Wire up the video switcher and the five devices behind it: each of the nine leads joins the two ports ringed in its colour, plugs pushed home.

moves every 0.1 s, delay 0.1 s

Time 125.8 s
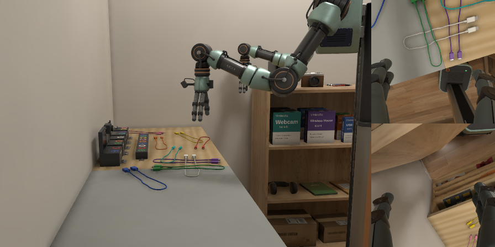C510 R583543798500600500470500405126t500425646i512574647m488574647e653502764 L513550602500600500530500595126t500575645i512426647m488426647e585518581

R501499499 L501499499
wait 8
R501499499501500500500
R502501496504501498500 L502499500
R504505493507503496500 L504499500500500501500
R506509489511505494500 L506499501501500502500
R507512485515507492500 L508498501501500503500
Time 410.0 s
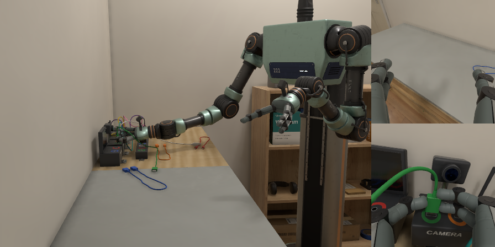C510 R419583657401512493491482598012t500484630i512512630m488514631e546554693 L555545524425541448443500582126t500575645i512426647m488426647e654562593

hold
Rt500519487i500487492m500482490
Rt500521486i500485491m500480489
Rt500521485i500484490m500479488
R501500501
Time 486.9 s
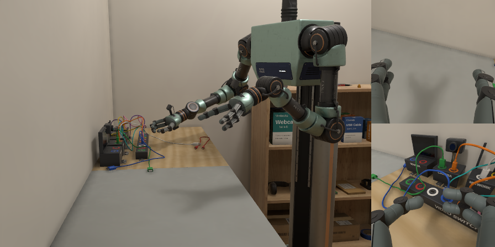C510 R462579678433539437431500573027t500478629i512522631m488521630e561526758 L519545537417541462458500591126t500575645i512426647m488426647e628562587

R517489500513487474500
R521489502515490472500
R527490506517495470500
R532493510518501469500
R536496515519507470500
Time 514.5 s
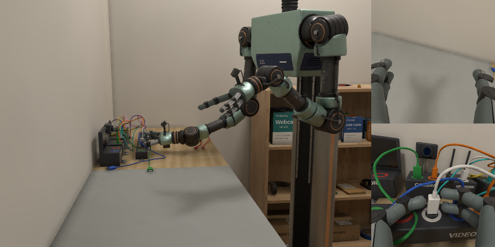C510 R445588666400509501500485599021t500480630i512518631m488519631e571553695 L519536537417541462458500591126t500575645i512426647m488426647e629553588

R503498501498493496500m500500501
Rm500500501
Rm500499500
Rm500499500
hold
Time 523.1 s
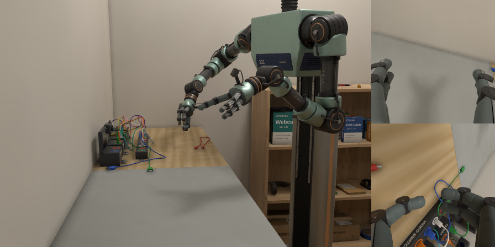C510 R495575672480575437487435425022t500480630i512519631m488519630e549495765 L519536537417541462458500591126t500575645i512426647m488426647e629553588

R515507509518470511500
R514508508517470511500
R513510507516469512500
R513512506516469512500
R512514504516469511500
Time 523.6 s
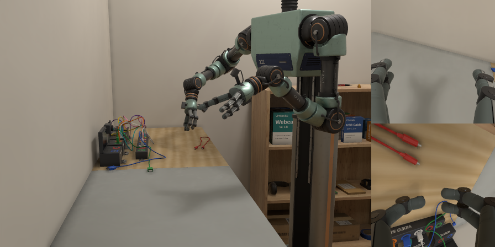C510 R502581677492590456545464418022t500480630i512519631m488519630e557510761 L519536537417541462458500591126t500575645i512426647m488426647e629553588

R511517503516469511500
R510520502516468509500
R509521502516471507500
R507519501514475504500
R505516500512481502500
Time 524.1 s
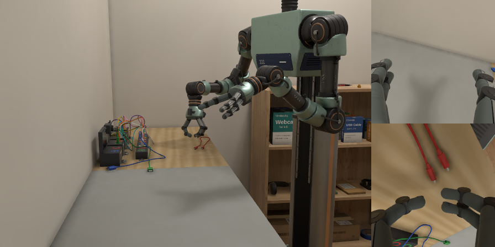C510 R506591679495598479585494448022t500480630i512519631m488519630e570536742 L519536537417541462458500591126t500575645i512426647m488426647e628553588

R504512500510486501500
R503508500507491500500
R502504500504495500500
hold
hold
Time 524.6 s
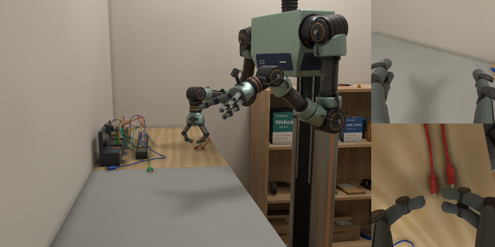C510 R507596680497600491594500466022t500480630i512519631m488519630e574544730 L519536537417541462458500591126t500575645i512426647m488426647e628553588

hold
R502505507499499501500
R502511513499497501500i500499500m500499500
R502512511
R502509505
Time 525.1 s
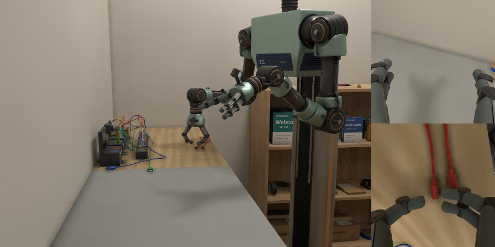C510 R508599683497600491595500468022t500480630i512519631m488519630e575541735 L519536537417541462458500591126t500575645i512426647m488426647e629553587

R501505500
R500502499500501500500
R497500501500503500500
R494501503500506500500
R493503503500508500500
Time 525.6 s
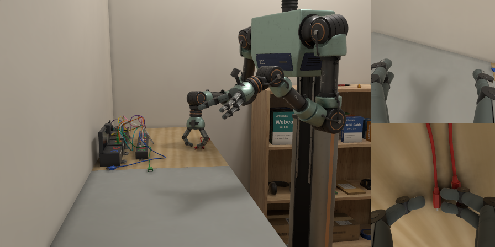C510 R507601684496599491594500465021t500480630i512518631m488519630e574542734 L519536537417541462458500591126t500575645i512426647m488426647e629553587

R492505503500508500500
R492505503500508500500
R493506503500507501500
R497504502i500502501
hold
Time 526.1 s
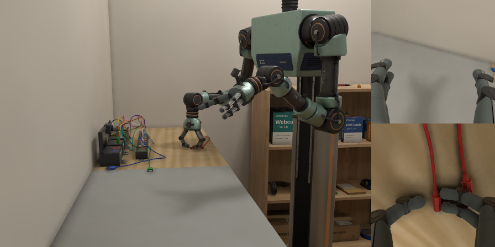C510 R503604685495599491588500453021t500480629i512518630m488519630e572542734 L519536537417541462458500591126t500575645i512426647m488426647e629553587

R502500500500499500500
Ri500502502
hold
hold
Rt500505500i500496501m500495500
hold
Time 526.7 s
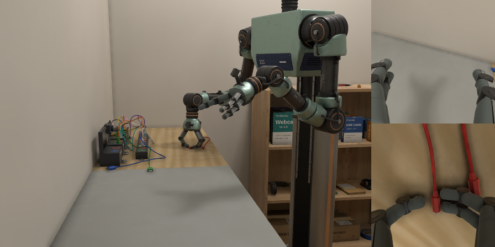C510 R503603685495599491589500454021t500480629i512518630m488518630e572542734 L519536537417541462458500591126t500575645i512426647m488426647e629553587

Ri500496501m500495500
Rt500503500i500496501m500495500
Rt500503500i500496501m500495500
Rt500503500i500496501m500495500
Rt500498500i500496501m500501500
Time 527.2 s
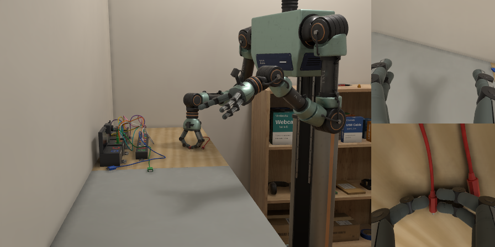C510 R503603685495599491589500454009t500486630i512512630m488512631e572542734 L519536537417541462458500591126t500575645i512426647m488426647e629553587

Rt500500499i500501500m500499499
R501501501t500503498i500499499m500497498
Rt500505497i500499499m500496498
R501499501
R501496500t500504498i500498499
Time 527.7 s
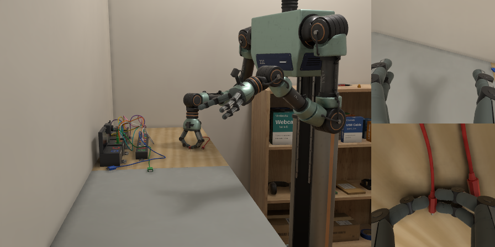C510 R503604685495599491589500454007t500486629i512511629m488511630e572542734 L519536537417541462458500591126t500575645i512426647m488426647e629553587

R502492500
R502488500i500497499m500496498
R501490500
hold
hold
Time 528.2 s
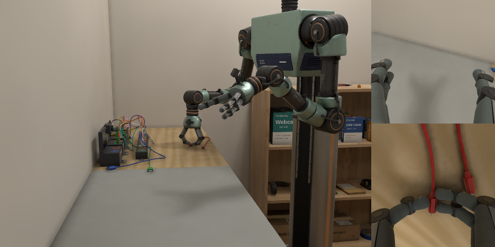C510 R503600685495599491589500454007t500487629i512511630m488511630e571541736 L519536537417541462458500591126t500575645i512426647m488426647e628553587

R501498500
hold
R499496500499502500500t500508496i500493496m500492496
R496492499497507501500t500515491i500488493m500487493
R492485498493513501500t500520486i500484490m500483489
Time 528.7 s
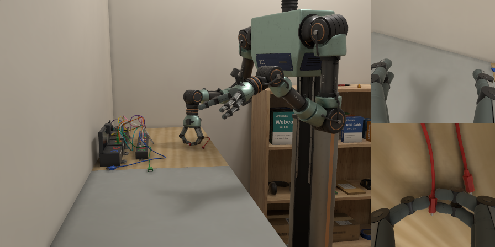C510 R502599685495599490588499452006t500487628i512510630m488510630e570539738 L519536537417541462458500591126t500575645i512426647m488426647e629553587

R489479498490518500500
R485475496487522498500m500483489
R484472493484527497500i500484490
R483473490482530495500
R484475488481531493500
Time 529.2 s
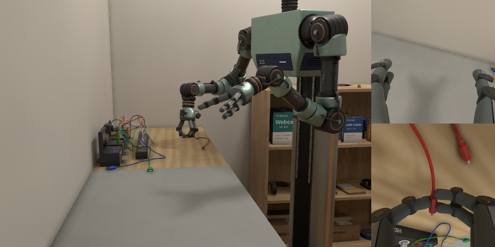C510 R495587682490595471562484424004t500489628i512510630m488510630e559524753 L519536537417541462458500591126t500575645i512426647m488426647e629553587

R484480487481530493500
R485483486481530493500
R486486486480529492500
R486488486479528491500
R485490485478528491500
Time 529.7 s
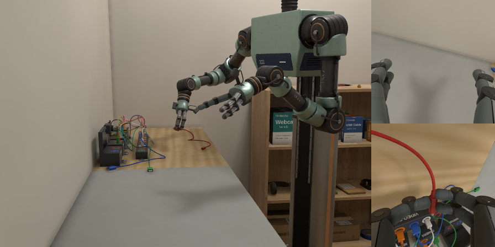C510 R486578675480583447512449415004t500489628i512510630m488510630e555514758 L519536537417541462458500591126t500575645i512426647m488426647e629553587

R485492485477527492500
R486494485476527493500
R487496487476526493500
R487497488476525493500
R487498489475525493500
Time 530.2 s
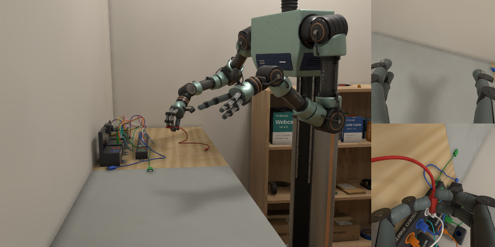C510 R477574667461560430467420449004t500489628i512510630m488510630e562522755 L519536537417541462458500591126t500575645i512426647m488426647e629553588

R487499490475525493500
R487501491474525493500
R487502492475525494500
R487502492474525494500
R487502492475524495500
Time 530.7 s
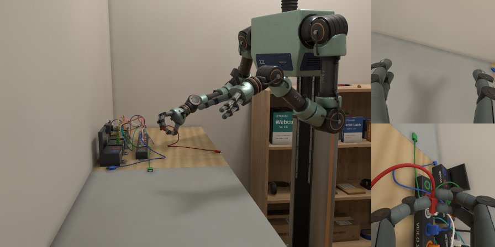C510 R469575662435534432446416509004t500489628i512510630m488510630e574537740 L519536537417541462458500591126t500575645i512426647m488426647e628553588

R486505492475525495500
R485506492475525495500
R484507493474525495500
R483508493474525496500
R482509493475525496500
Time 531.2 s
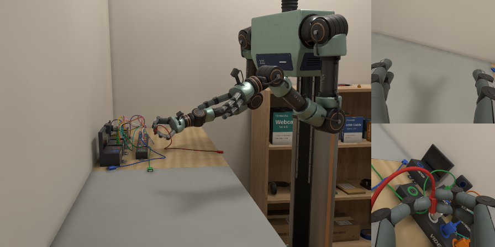C510 R460577659411515456457439567004t500489628i512510630m488510630e581550715 L519536537417541462458500591126t500575645i512426647m488426647e628553588

R481509493475526497500
R480510494475526497500
R481509495477525498500
R484507496482521499500
R488505497486517499500
